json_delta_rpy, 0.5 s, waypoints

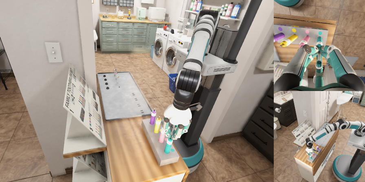R 562 505 156, 0 0 -100, 80 60 0, 8, tips 0 -12 147, 11 -4 146, 7 9 146, -7 10 147, -12 -4 147. Base. Camera 902 851 632, -35 -77 -53, -93 37 9

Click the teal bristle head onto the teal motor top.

{"arm": {"position": {"x": -0.2, "y": -0.3, "z": -12.8}, "grip": 0.00, "thumb": {"thumb_x": 0.0, "thumb_y": 9.8, "thumb_z": -5.5}, "index": {"index_x": -11.7, "index_y": 4.2, "index_z": -6.8}, "middle": {"middle_x": -5.2, "middle_y": -10.7, "middle_z": -5.9}, "ring": {"ring_x": 6.5, "ring_y": -12.6, "ring_z": -8.0}, "little": {"little_x": 12.5, "little_y": 3.9, "little_z": -7.5}}, "base": {"forward": -0.2, "left": -0.2, "turn_left": 0.0}}
